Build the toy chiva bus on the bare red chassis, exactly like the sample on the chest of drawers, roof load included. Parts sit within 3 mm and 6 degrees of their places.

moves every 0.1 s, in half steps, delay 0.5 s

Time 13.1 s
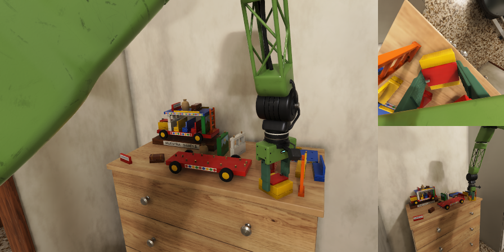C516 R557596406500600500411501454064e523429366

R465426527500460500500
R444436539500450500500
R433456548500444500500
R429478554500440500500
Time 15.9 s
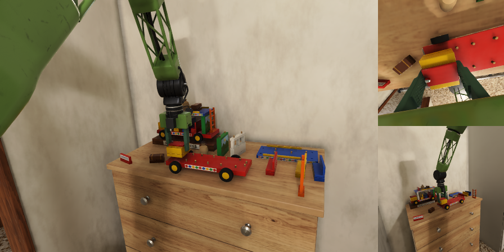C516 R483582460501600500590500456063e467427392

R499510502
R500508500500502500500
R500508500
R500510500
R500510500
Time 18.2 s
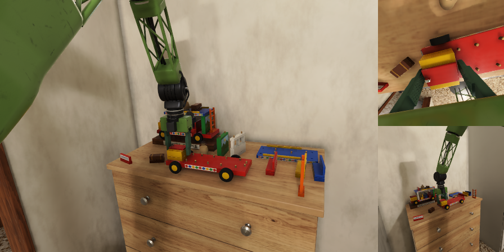C516 R483586461500600500590500455074e468429394

R561464519498506499462
R588484527498512499500
R605496532500514500500
R613500533500516500500
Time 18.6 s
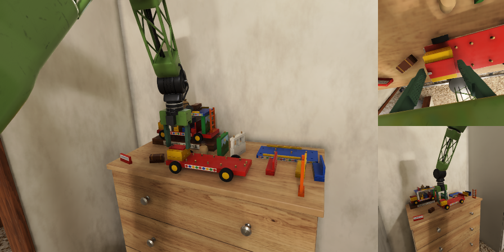C516 R483578461500600500590500455074e467424390

R611502532500516500500
R609506534500516500500
R605508532501516498500
R600510529501514498500
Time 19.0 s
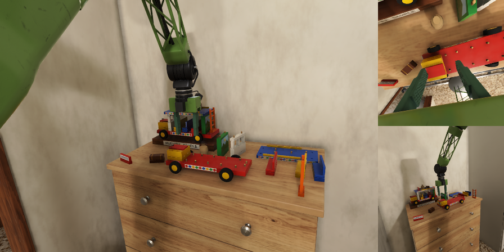C516 R496569464500600500587500451059e473423387

R586512526502510499500
R569514521502508499500
R550516515500506500500
R529514509
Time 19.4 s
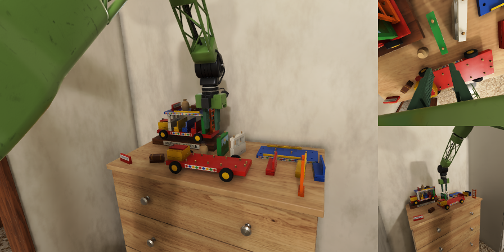C516 R517569471499600499582500442036e488432390

R513514504
R504504501
hold
hold
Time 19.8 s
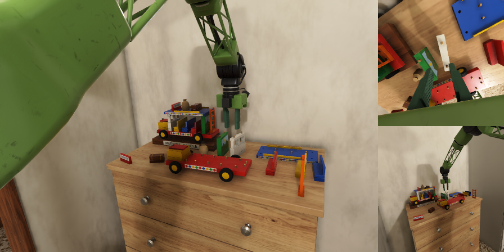C516 R540572477500600500575500434036e499441392

R500500500
R500506500
R500522500
R502538501
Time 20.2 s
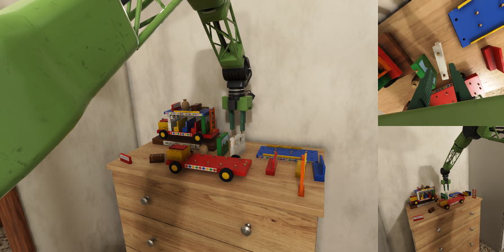C516 R544574478500600500575500433036e502445393

R502552501501500498500
R501552498
R500536500
R500520500500500500471
hold
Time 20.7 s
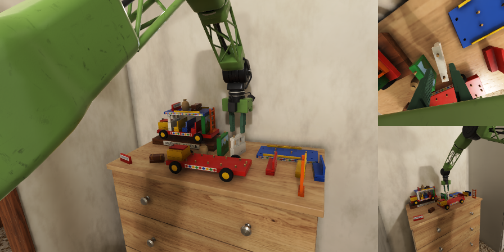C516 R544577478500600500575500433036e502446394

R500504500
hold
hold
hold
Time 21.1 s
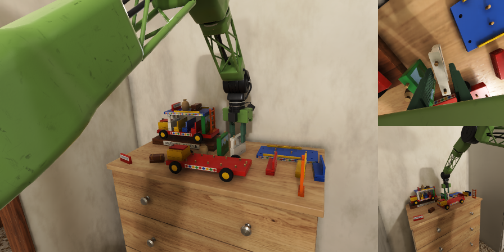C516 R544586478500600500575500433036e504451397

R500492500
R500476500
R498448499
R493414496500498500500
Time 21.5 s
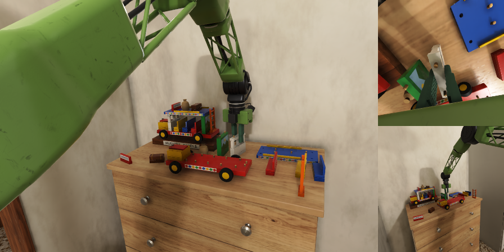C516 R544587478500600500575500433017e504452397

R478396489500496500500
R447404475500492500500
R417428464500488500500
R397456454500484500500
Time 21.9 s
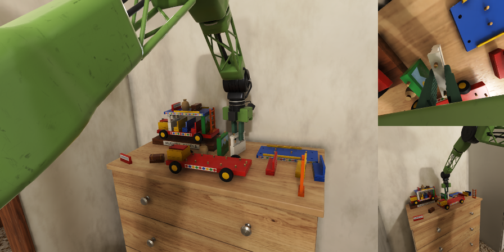C516 R544584478500600500575500433017e503451397

R389480447498482501500
R386498448498482501500
R388512451499482502500
R398526452500486500500
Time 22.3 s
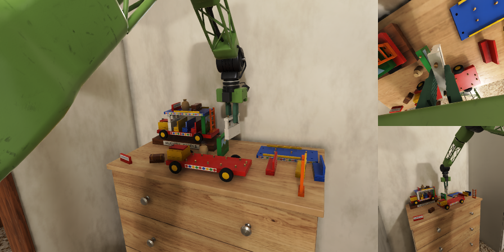C516 R538565476501600500577500436017e497436389

R414540459498488499500
R441550474498490501500
R467552486499494502500
R487540494
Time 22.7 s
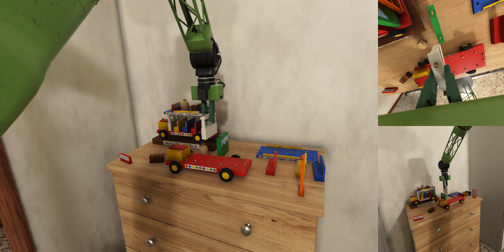C516 R511560464501600501585500448017e483421383

R494520498
R498508499
hold
hold
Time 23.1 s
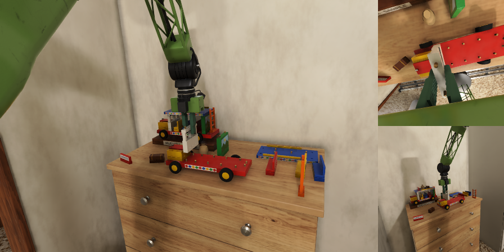C516 R495569456501600500589499455017e473418383

hold
R502502501
R502504499500498500500
R502506499499498502500
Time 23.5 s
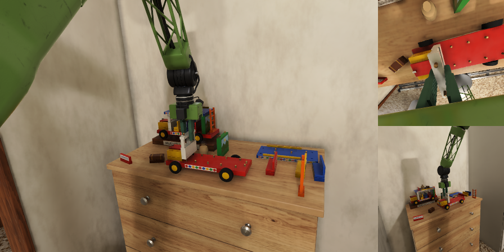C516 R494574456500600500590500456017e473421385

R500508500
R500510500
R498508499
R500508500
R500510500
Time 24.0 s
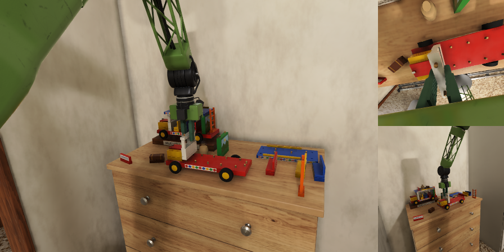C516 R494574456500600500590500456017e473421386

R500510500
R500510500
R500500500
hold
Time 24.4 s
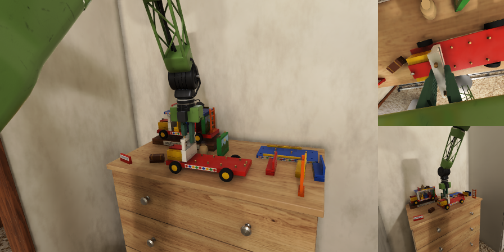C516 R494576456500600500590500456017e474422387

hold
hold
hold
hold
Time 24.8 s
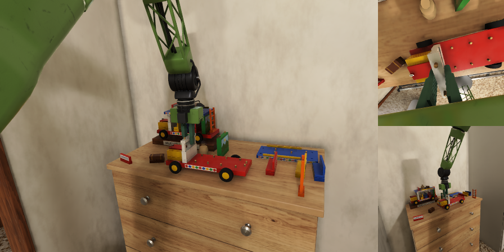C516 R494577456500600500590500456017e474423387

R500500500500500500510
hold
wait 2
R500490500
R500474500
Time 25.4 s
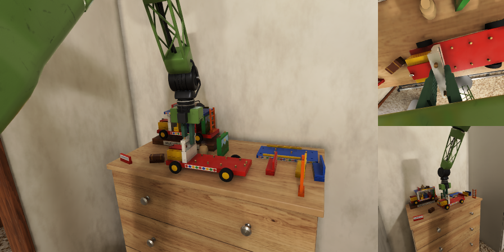C516 R494577456500600500590500456017e474423387

R500456500
R500442500
R516444495500500500497
R546454487
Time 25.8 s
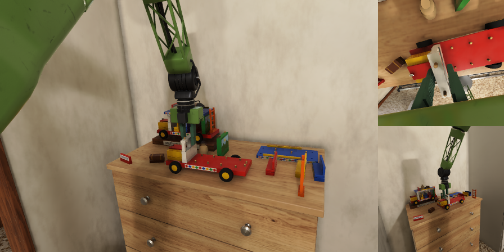C516 R494577456500600500590500456027e474423387

R575472479
R598486474
R611494467500498500500
R615498466
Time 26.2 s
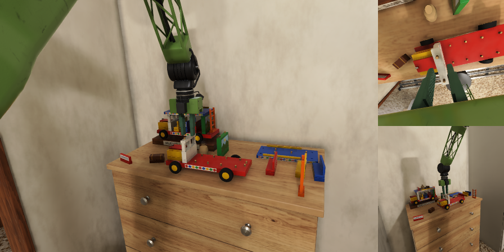C516 R494568456500600500590500456027e473418383

R614502468
R614504468501498498500
R615506466
R615506466500498500500
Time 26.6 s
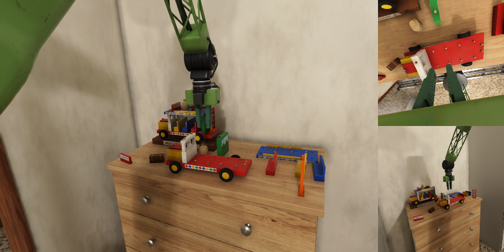C516 R512561450499600500590501457024e481414376

R614510468498498499500
R612512468
R612514470501498498500
R612520468
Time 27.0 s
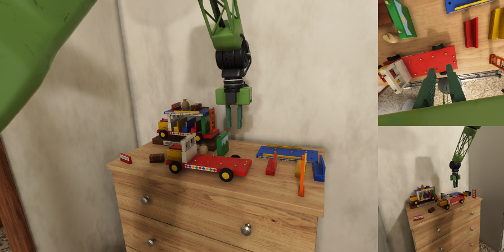C516 R534561444500600501591501458024e496416371

R612526468500498500500
R610532469
R601540470
R589552475501498498500
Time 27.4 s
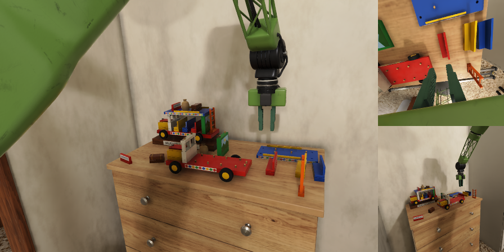C516 R563564435500600500591500459024e511421367

R568554483
R541552488
R521542494
R509532497
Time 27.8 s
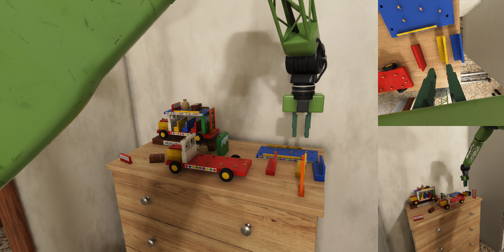C516 R584569429499600500592501460024e527430364

R504522499
hold
hold
hold
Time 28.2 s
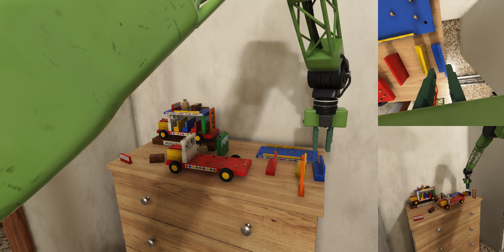C516 R600581424500600500592501461024e538440363

hold
R500514500
R500528500
R502540501
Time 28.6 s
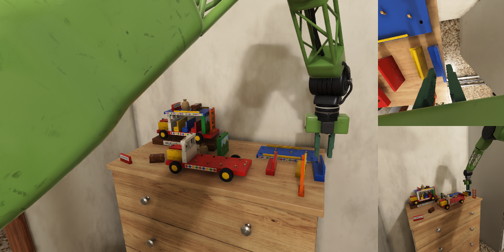C516 R601585424500600500592500461024e540443364

R502542501
R500534500
R500520500498500499476
R500506500
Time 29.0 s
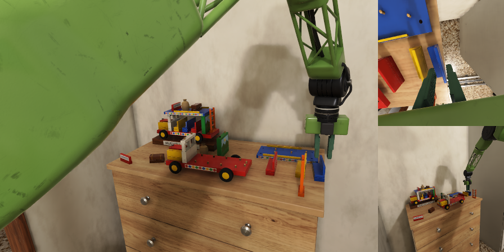C516 R601587424500600500592500461024e541444365

R500502500
hold
hold
hold
